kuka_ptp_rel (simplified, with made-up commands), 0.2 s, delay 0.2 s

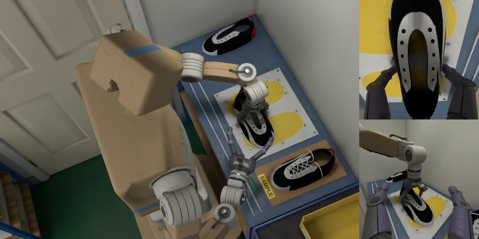R joints -18 23 -24 114 -20 3 101, 334 -60 210, 64 77 -6, 77 -64 0, 126, tips 0 -74 146, 0 74 147. L joints 42 -11 -29 42 -56 -82 84, 412 81 36, 0 9 -100, -100 0 0, 94, tips 0 56 147, 0 -55 147. Torso joints 621. Base. Camera 51 -580 1660, 5 43 -90, 92 -37 -12

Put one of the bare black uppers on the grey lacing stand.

L: GRIP(102.0)
L: SET_thumb({thumb_x 0.0, thumb_y 6.7, thumb_z -0.2})
L: SET_index({index_x 0.0, index_y -6.4, index_z -0.3})
